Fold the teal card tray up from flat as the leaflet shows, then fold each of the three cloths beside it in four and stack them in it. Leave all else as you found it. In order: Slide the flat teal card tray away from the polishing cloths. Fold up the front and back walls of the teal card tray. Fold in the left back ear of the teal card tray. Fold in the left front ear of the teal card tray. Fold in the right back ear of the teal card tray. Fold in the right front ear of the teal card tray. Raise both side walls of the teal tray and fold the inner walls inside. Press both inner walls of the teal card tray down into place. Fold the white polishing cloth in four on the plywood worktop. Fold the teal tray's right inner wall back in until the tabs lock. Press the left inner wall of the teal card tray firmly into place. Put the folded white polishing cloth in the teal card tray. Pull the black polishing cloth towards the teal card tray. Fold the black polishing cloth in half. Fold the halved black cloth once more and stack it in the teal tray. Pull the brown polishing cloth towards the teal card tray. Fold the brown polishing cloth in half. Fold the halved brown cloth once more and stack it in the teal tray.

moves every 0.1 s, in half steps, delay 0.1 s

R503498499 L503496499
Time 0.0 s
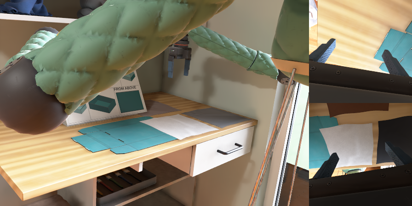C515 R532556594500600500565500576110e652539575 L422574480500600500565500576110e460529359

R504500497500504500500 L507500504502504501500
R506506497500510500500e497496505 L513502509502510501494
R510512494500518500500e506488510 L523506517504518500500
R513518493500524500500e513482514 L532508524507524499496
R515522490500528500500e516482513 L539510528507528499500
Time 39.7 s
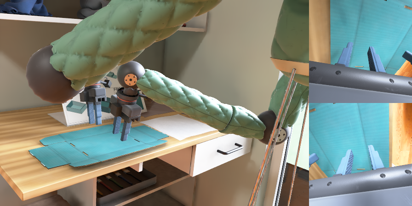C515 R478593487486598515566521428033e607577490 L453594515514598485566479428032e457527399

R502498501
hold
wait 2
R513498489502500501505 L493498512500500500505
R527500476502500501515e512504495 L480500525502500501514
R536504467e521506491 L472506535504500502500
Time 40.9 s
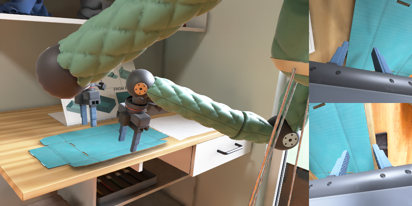C515 R486600479485598516566521428055e616579486 L445601524511599488567483427055e459527407

R502518501 L502518501
hold
R503496499500500500500
hold
R502496501 L504496500
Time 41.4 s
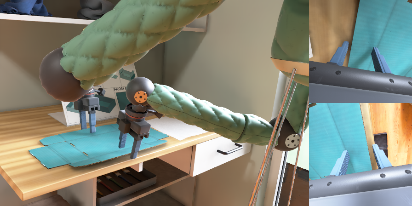C515 R486603479486598516566521428055e616579486 L445605524511599488567484427055e460528408

R497498505 L506496497
R494498511 L509496491
R495496509 L509496491
R497496505 L507496495
R498496504 L506494497498500499500
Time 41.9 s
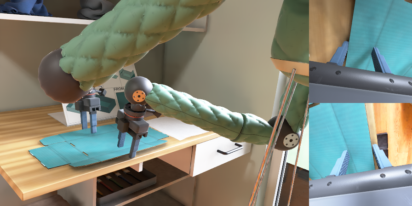C515 R485603481486598516566521428055e615579486 L446605523511599488567484427055e460529406

R498496504 L506492497496500498500
R497494505 L506490497496500498500
R499492506 L507488495496500495500
R498490508 L508486493496500495500
R496492507 L510486494496500495500
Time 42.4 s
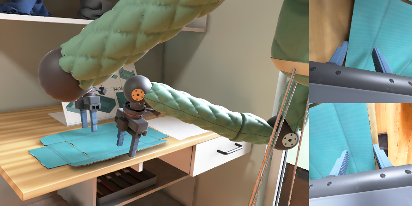C515 R484603481486598515566521428057e614579486 L446603523513598486566481428057e459528407

R495490509 L510486494
R495490509 L511486492
R494490511 L512488491
R494490511 L510488490
R493488512502500501506 L511488488498500499507
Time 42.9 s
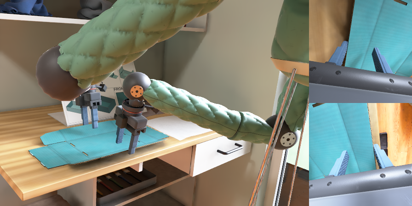C515 R484600482486598515566520428059e613579486 L447599522514598486566480428058e459527406

R493490512 L513488489
R493490512e484494516 L513490489496500498500
R492490514 L513490489
R491490516 L516492488
R492492514 L516494488
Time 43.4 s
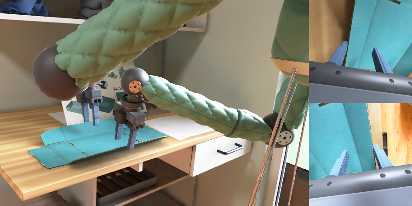C515 R482597483487598514567519428058e610578488 L448596520513598486566481428058e458527403

R493496512 L513498489
R494498511 L512500491
hold
hold
hold
